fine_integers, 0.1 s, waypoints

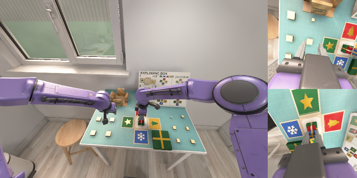R 494 -21 83, 0 0 -100, 100 1 0, 21. L 496 189 109, 34 0 -94, 1 -100 0, 44. Base. Camera 135 7 626, 77 6 -64, 7 -100 0
49447,-2058,8275,22086,22326,53,2144,49601,18870,10887,-30907,-157,-5471,4434,0,0,0

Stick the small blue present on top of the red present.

49370,-2148,7858,22093,22366,-15,1836,49625,18781,10917,-30901,-165,-5462,4435,3,0,4
